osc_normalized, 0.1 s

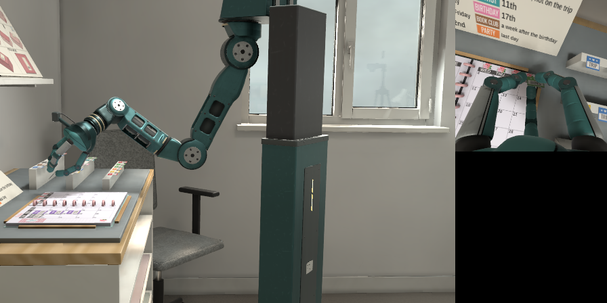R 445 406 957, 49 42 -77, 42 -88 -21, 18, tips 0 -18 153, 15 8 152, -15 9 153. Base. Camera -799 1478 1205, 52 -84 -12, -85 -53 2

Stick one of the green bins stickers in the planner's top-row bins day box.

[-0.101, 0.081, -0.022, -0.026, 0.028, 0.010, 0.75, 0.000, 0.000, 0.000, 0.000, 0.000, 0.000, 0.000, 0.000, 0.000, 0.000, 0.000, 0.000]
